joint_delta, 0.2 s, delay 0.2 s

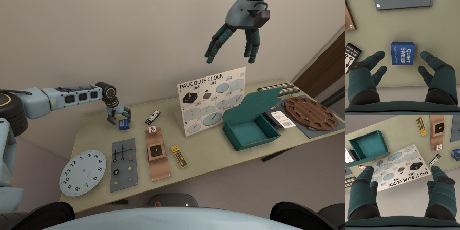R joints 138 27 -122 71 131 -98 -55, 511 -182 1279, 0 0 -100, 0 100 0, 112, tips 19 -66 131, 19 66 131, -19 66 131, -19 -66 131. L joints 92 43 -122 74 101 -62 -51, 540 303 889, -1 0 -100, -19 98 0, 71, tips 19 44 131, 19 -44 131, -19 -44 131, -19 44 131. Torso joints 769. Base. Head 0 52. Camera 130 1 1462, 61 0 -79, 0 -100 0

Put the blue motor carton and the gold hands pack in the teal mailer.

L483496501491494516495501t500500499i500500500m500500500r500500500 B500500500 E500499
